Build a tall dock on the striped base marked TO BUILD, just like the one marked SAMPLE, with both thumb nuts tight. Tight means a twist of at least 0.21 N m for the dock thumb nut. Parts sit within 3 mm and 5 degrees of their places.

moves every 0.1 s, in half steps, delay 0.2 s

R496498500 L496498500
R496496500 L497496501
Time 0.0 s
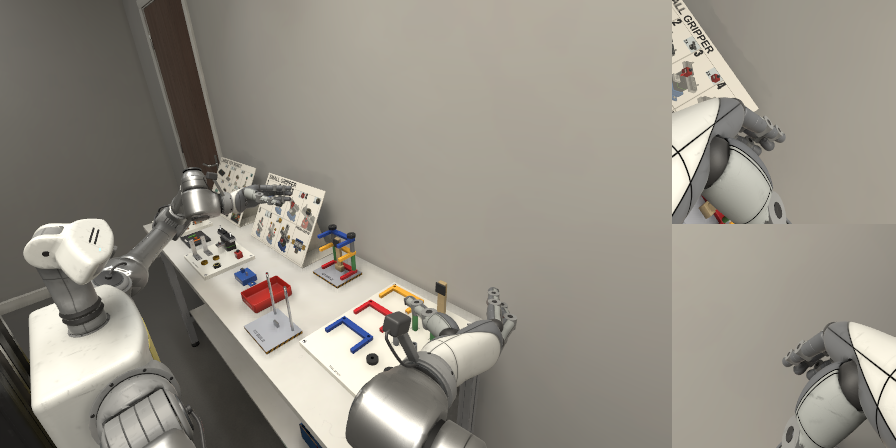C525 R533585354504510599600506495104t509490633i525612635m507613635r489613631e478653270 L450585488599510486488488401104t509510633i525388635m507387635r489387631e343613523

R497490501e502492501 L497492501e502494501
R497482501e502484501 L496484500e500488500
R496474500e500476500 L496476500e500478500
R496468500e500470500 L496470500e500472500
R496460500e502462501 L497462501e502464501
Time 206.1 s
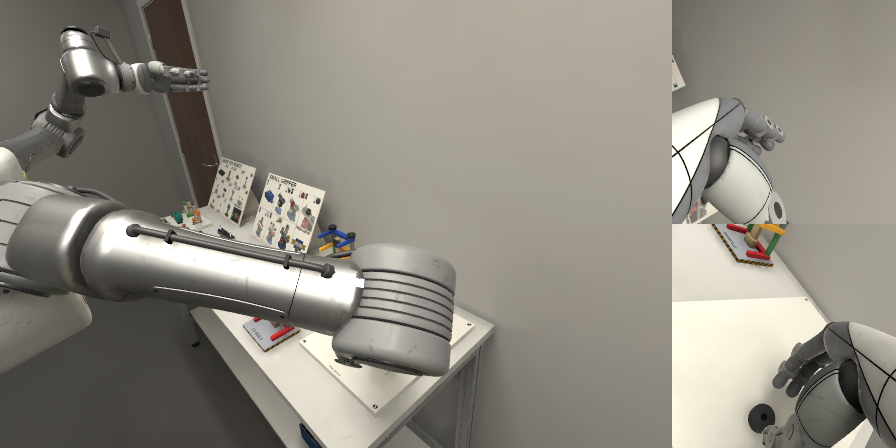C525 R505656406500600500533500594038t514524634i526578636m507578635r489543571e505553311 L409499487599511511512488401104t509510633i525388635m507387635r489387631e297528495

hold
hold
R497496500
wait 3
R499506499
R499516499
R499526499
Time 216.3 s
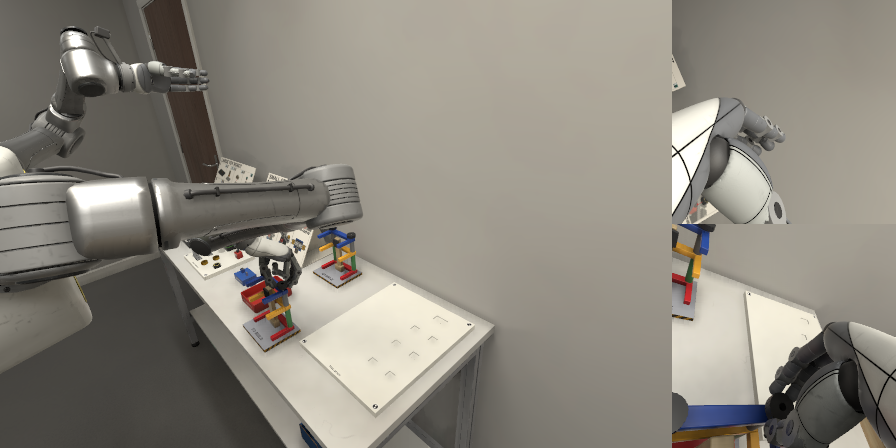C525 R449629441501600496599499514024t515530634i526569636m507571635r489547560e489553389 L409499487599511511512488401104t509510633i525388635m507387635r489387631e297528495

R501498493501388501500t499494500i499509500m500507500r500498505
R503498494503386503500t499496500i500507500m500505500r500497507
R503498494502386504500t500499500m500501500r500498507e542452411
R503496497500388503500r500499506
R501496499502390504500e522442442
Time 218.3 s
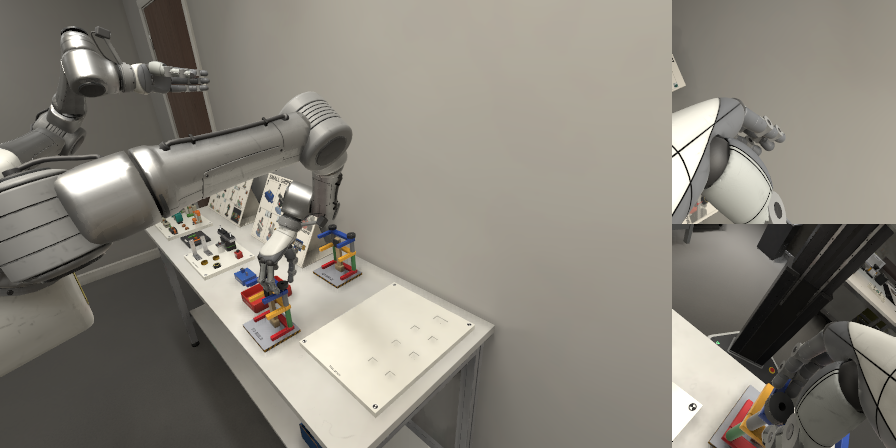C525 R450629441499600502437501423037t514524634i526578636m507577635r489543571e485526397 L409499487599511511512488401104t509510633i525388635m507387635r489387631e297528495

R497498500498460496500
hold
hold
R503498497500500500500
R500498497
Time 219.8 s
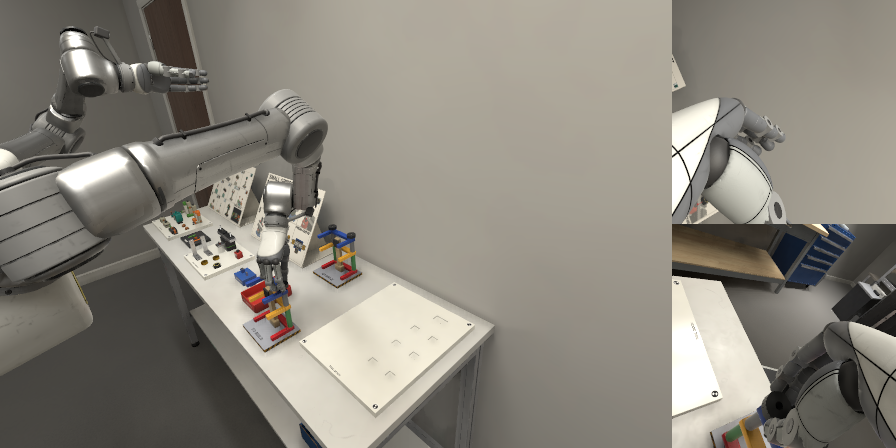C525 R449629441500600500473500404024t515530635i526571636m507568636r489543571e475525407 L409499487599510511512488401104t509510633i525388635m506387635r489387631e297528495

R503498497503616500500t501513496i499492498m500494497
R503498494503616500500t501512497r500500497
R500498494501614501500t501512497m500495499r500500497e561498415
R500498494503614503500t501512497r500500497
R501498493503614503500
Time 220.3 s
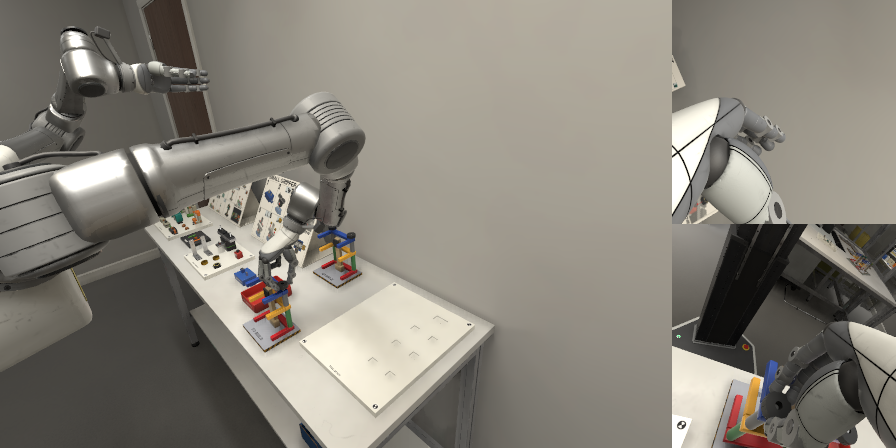C525 R449629441501600499405501470021t515531634i526569636m507567635r489543568e490526391 L409499487599511511512488401104t509510633i525388635m507387635r489387631e297528495

R501498493501616501500t501512497r500501497
R501498493501616501500
R500498492503614500500
R500500492503614500500t501513497r500501498
R498500493503614500500
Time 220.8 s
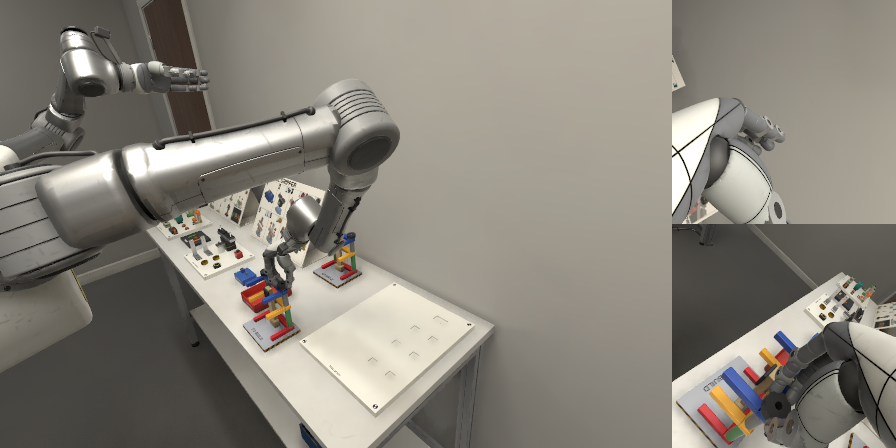C525 R450629441500600499426501567021t515531634i526568636m507567635r489544563e501522371 L409499487599511511512488401104t509510633i525388635m506387635r489387631e297528495

R495498493503614500500e499526510
R495500493501616499500t501512497r500501498e496544526
R494500495499616499500e483548552
R493500496499614499500e466542577
R491500498500614497500e456542587
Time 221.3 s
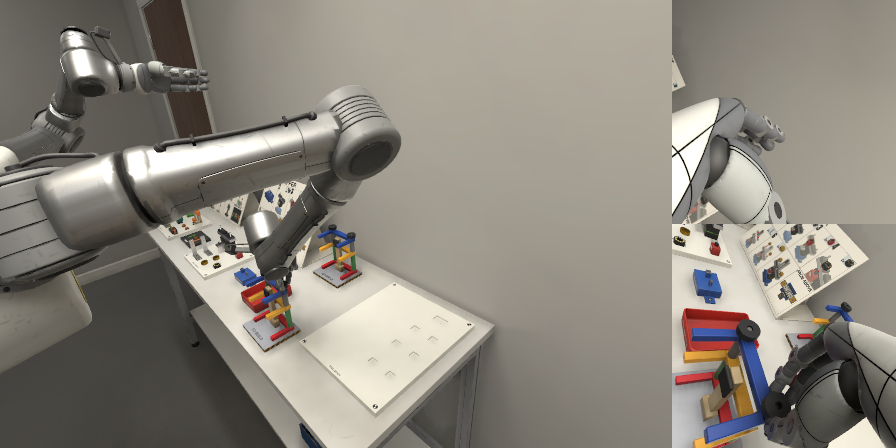C525 R450629441499600500521500598021t515531634i526569636m507567635r489546561e501524371 L409499487599511511512488401104t509510633i525388635m506387635r489387631e297528495

R493498499500614497500e451540588 Le503504500
R494500500500614497500
R496500502498614496500e450540571
R496498502497602497500
R496500502497562497500
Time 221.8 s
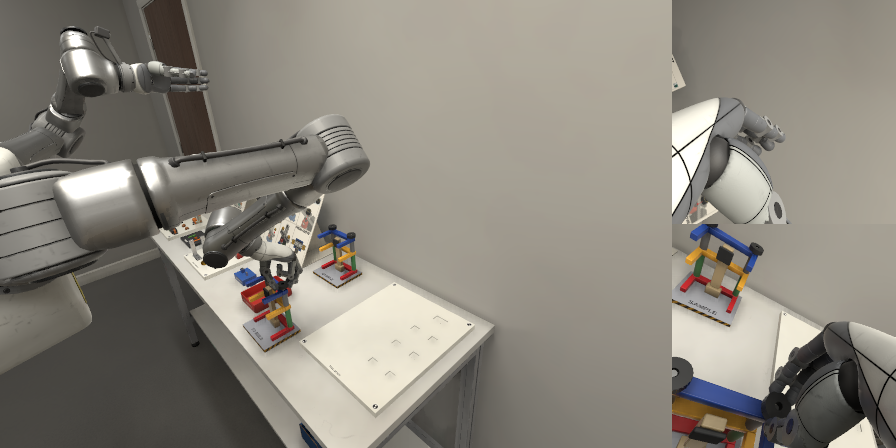C525 R450630440499600501595501531021t515531634i526568636m507567635r489546560e492535389 L409499487599511511512488401104t509510633i525388635m506387635r489387631e297528495

R496500502499524499500
hold
hold
R500498497
hold
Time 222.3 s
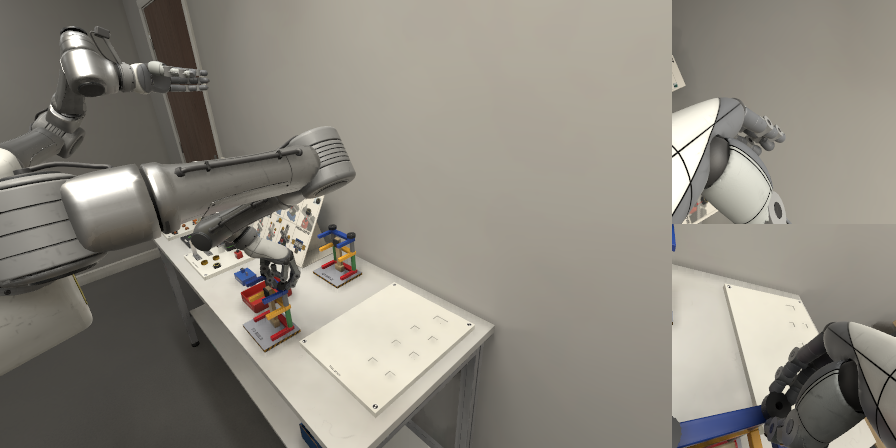C525 R450630440500600500600500493021t515531634i526568636m507567635r489546560e486540396 L409499487599511511512488401104t509510633i525388635m507387635r489387631e297528495

hold
hold
hold
R500498497t502513497i498492498m500497499
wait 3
R500500500500498500500t501509498i499494498m500498499
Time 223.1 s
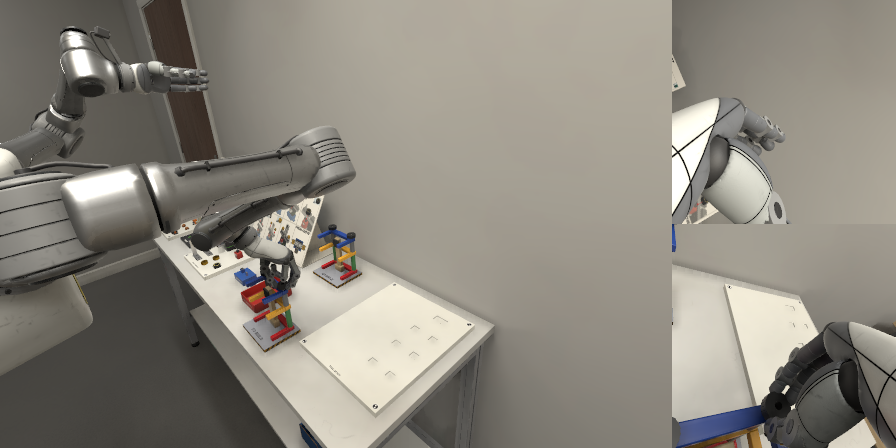C525 R450629440500600500600500494021t515531634i526569636m507567635r489546560e487539396 L409499487599511511512488401104t509510633i525388635m507387635r489387631e297528495

R499500501500494500500t500502500i500498500m500499500
R497498500500484500500t500499500i500501500m500501500
R497498500501468501500
R499498499501436501500t500499500i500501500m500501500e521480476
R499498499500408500500t500499500
R500498494500394500500t499497500i500503500m500503500e542464441
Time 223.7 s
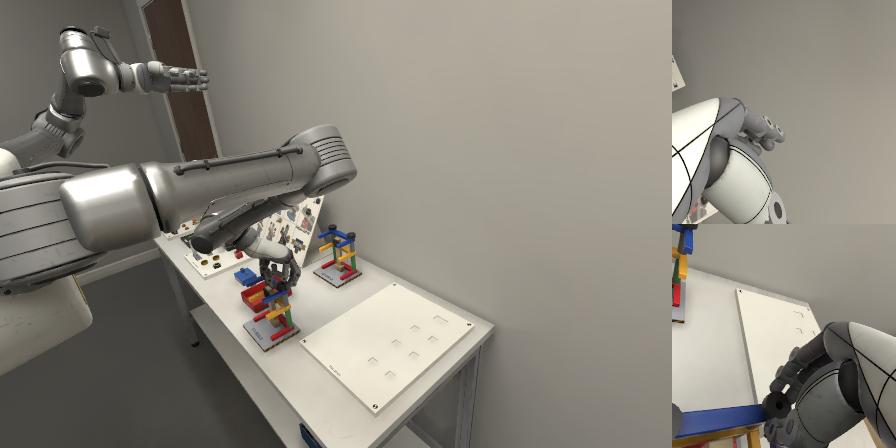C525 R450629440500600500600500506024t515530635i526571636m507569636r489546560e487539394 L409499487599511511512488401104t509510633i525388635m507387635r489387631e297528495

R500498494501392501500t499494499i499507499m500508499r500499504
R501498496501392501500t499495500m500509499r500499506e545468420
R503500494501392501500m500505500r500499507e541464419
R504498496500392503500i500501500m500501500r500499506
R504500496500392503500t500501500m500498500r500499505e524466438
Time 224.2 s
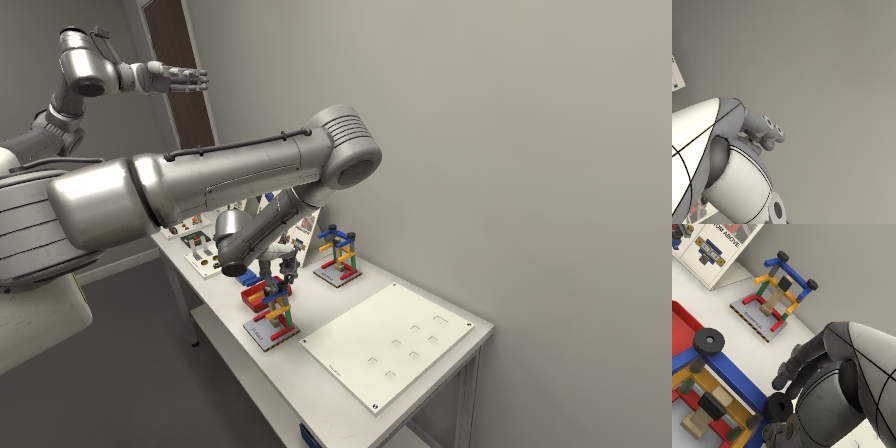C525 R449629441501600499556500583036t514524634i525577636m507577635r489545563e497530380 L409499487599511511512488401104t509510633i525388635m506387635r489387631e297528495

R503498497502392504500
R503498497499392504500m500499500r500499502
R504498498499392504500
R501498501499392504500
R500498503499392501500
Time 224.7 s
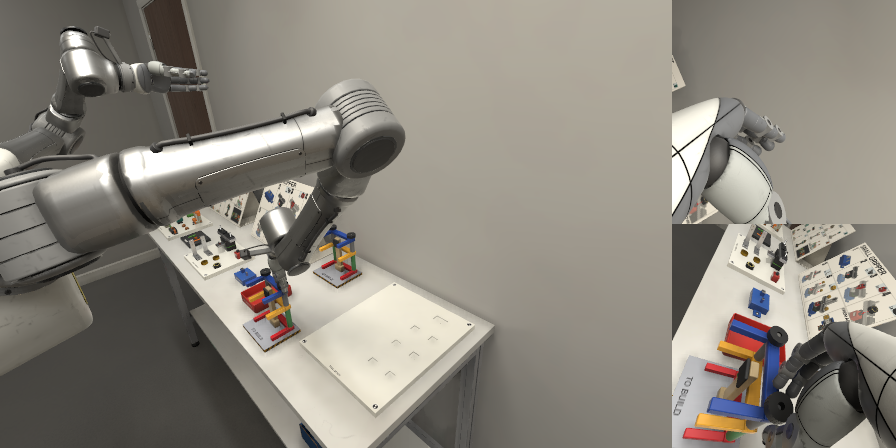C525 R450630440502600500461501592037t514524634i525578636m507577635r489544571e502521367 L409499487599511511512488401104t509510633i525388635m507387635r489387631e297528495

R500496503499392501500
R499496501499394501500
R499498501497394500500
R499498501497392500500
R497496503497392500500e449532581
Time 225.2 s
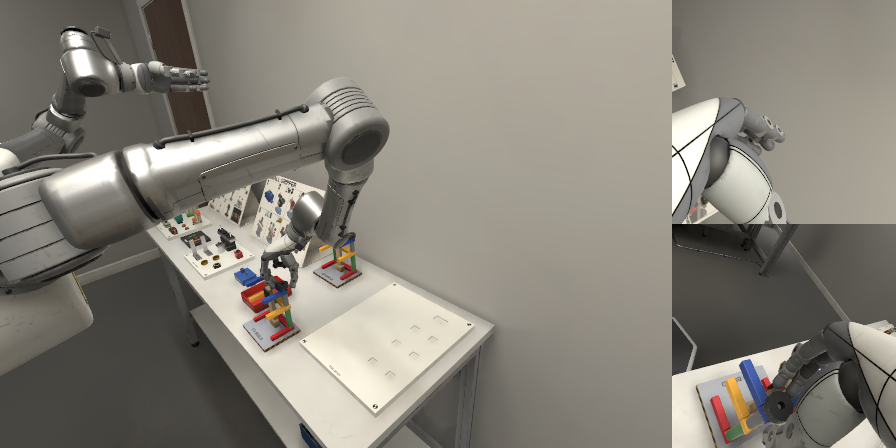C525 R450629440501600501402500517037t514524634i525578636m507577635r489543571e497522379 L409499487599511511512488401104t509510633i525388635m507387635r489387631e297528495

R499496501497392500500
R497500500497392497500
R496498502497392497500
R494498500497400497500
R496498499499436499500
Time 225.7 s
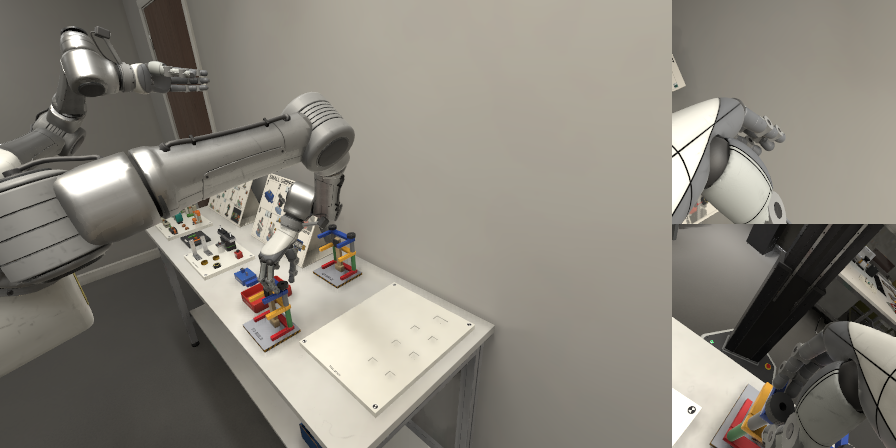C525 R450630441499600501432500427037t514524634i525578636m507577635r489543571e484526398 L409499487599511511512488401104t509510633i525388635m507387635r489387631e297528495

hold
hold
hold
hold
hold
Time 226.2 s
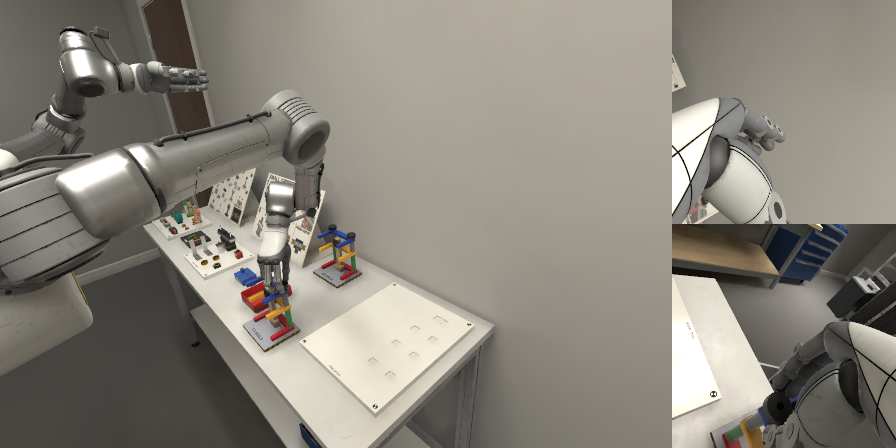C525 R450630441500600500473500404037t514524634i525578636m507577635r489543571e476525406 L409499487599510511512488401104t509510633i525388635m507387635r489387631e297528495

Rt501504500i500496500m500497500
Rt501506500i500495500m500495500
Ri500494500m500495500
Rt501505500i500494500m500495500
Rt501504500i500494500m500495500
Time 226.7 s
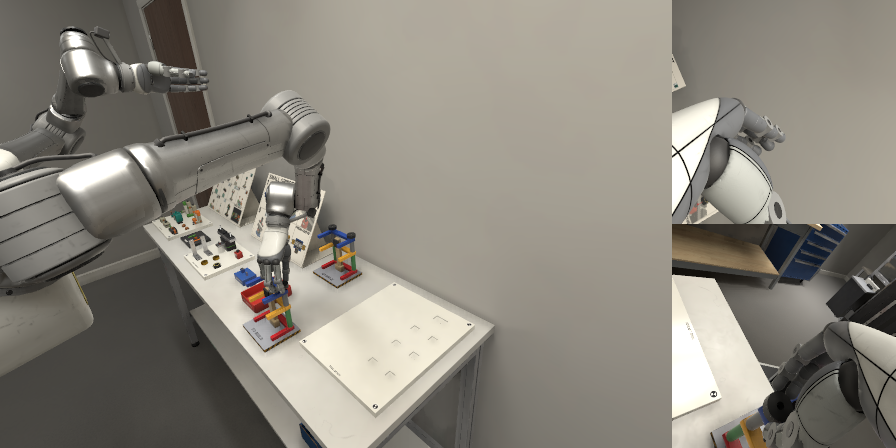C525 R450630441500600500473500404031t515528634i525574636m507574635r489543571e476525406 L409499487599510511512488401104t509510633i525388635m507387635r489387631e297528495

R500498497t500499500i500499500m500495500
R500498497500522500500t500503499i500498499m500499499
R501498499501566499500t501508498i499496499m500498499r500500498
R503498497501598499500t501512497i499494498m500497498r500500497
R504498496501608501500t501512497i499493498m500496498r500500497e562508434
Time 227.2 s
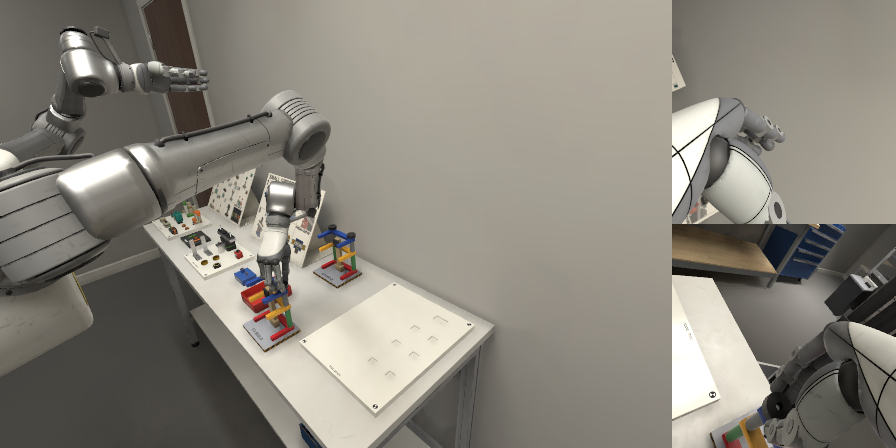C525 R450629441500600500467500405024t515530635i526571636m507569636r489543571e477526405 L409499487599510511512488401104t509510633i525388635m507387635r489387631e297528495

R503498494501608501500t501511497r500500497
R503496494501610501500t501511497i499493498m500496499r500500497
R500498494501610501500t501511497r500500497
R500496494503610503500t501511497r500500497
R500496494503610503500t501511497r500501497
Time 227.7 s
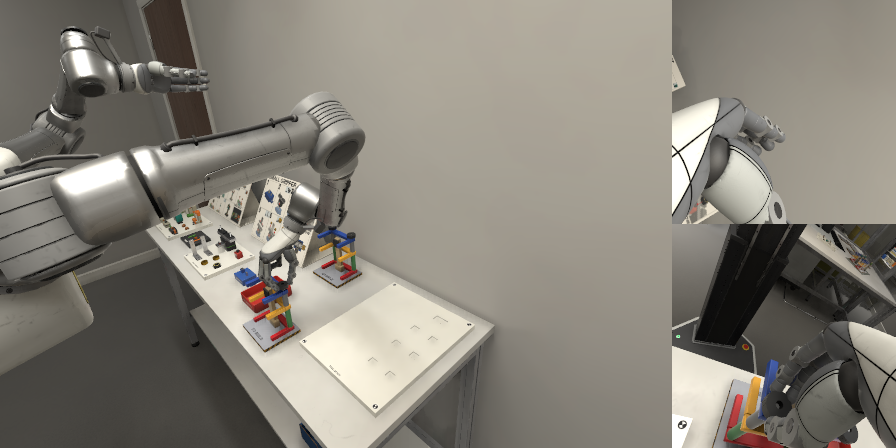C525 R450630441501600499405501470021t515532634i526570635m507569635r489543567e492526389 L409499487599511511512488401104t509510633i525388635m507387635r489387631e297528495

R500498494501610501500t501512497r500501497
R500498494503610500500t501512497
R498498493503610500500t501511497r500501498
R498498493503610500500t501511497
R498498496503610500500t501511497r500502499e499500504
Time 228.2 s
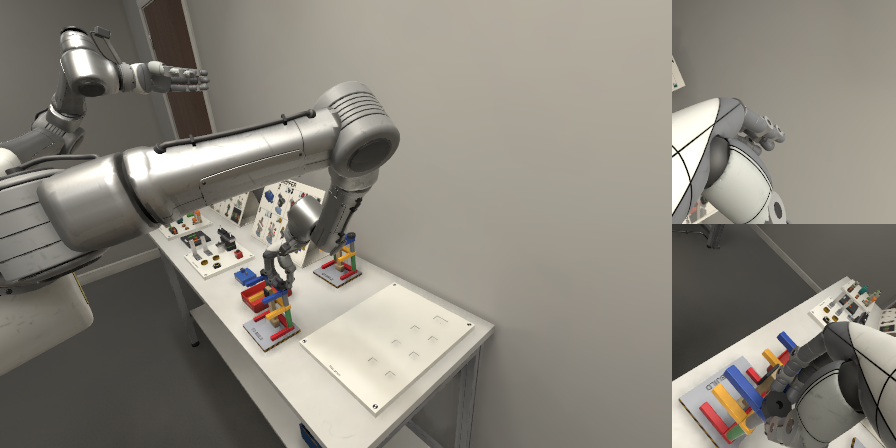C525 R450630441501600499423501564021t515532634i526570635m507569635r489544562e501522370 L409499487599511511512488401104t509510633i525388635m507387635r489387631e297528495

R497498497503610500500t501511497e503536506
R498498496501610499500t501512497e499562516
R497498495500608497500t501512497
R496498496500608497500t501512497e474546568
R496498499500610497500t501511497
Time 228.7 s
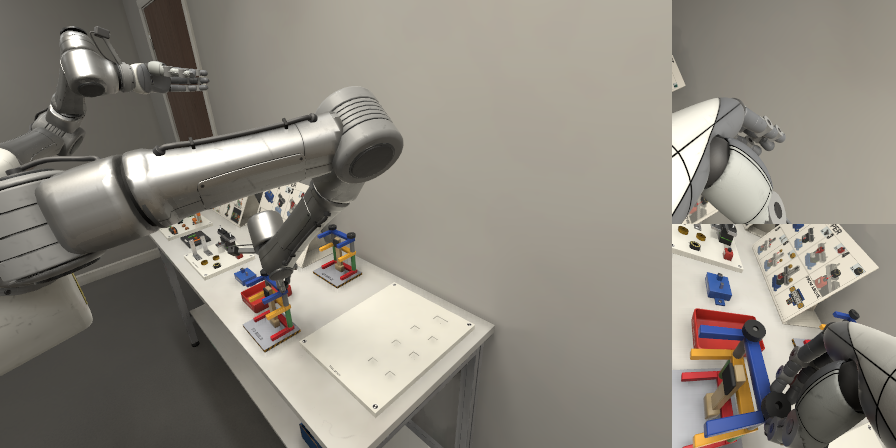C525 R450630441499600500513500599021t515531634i526569635m507568635r489546561e502526370 L409499487599511511512488401104t509510633i525388635m507387635r489387631e297528495

R494498500500610497500t501511497e454542587
R496498502500610497500t501512497
R499498501500608497500t501512497e450540571
R499498501497586497500t501512497
R499498501497544497500t501512497m500498499
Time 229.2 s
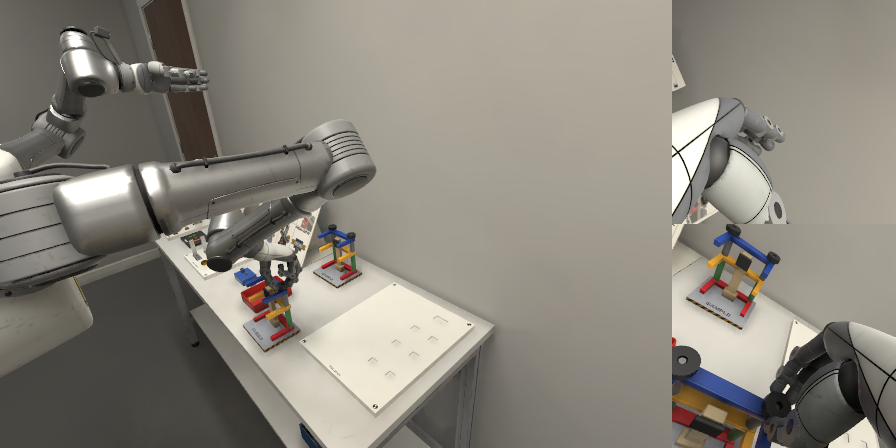C525 R450630440499600501590501543021t515531634i526569635m507568635r489546561e493538387 L409499487599511511512488401104t509510633i525388635m506387635r489387631e297528495

Rt501512497i499494499
Rt501512497
Rt501512497
R500498497500500500500t501512497
Rt501512497
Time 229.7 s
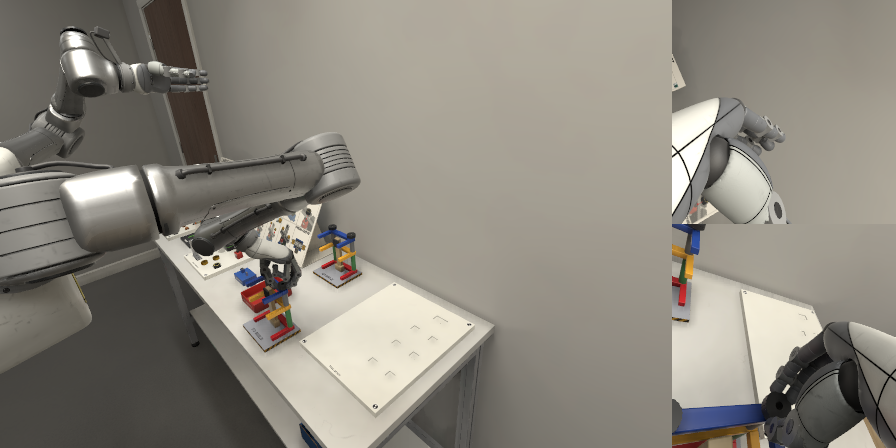C525 R450630440500600499600500506021t515531634i526569636m507568635r489546561e488542393 L409499487599511511512488401104t509510633i525388635m507387635r489387631e297528495

Rt501512497
Rt501512497
R500498497t501512497
Rt501512497
Rt501512497
Rt501512497
Rt501509498i499495499m500498499
R500498500500498500500t500502500i500499500m500499500
R499498501501494499500t500499500i500501500m500501500
